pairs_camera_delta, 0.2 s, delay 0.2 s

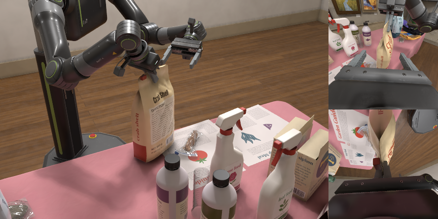R -35 -102 1174, 32 51 80, -79 -32 52, 2. L 50 -172 1313, -39 68 -62, -91 -20 35, 99. Camera 1562, -1 -85 -52

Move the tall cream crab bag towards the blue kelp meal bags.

R: position x=-7 y=-20 z=-20 rotation rx=-0.4 ry=+0.7 rz=-0.4 grip=-2 | L: position x=-1 y=-2 z=+1 rotation rx=-0.1 ry=+0.1 rz=+0.0
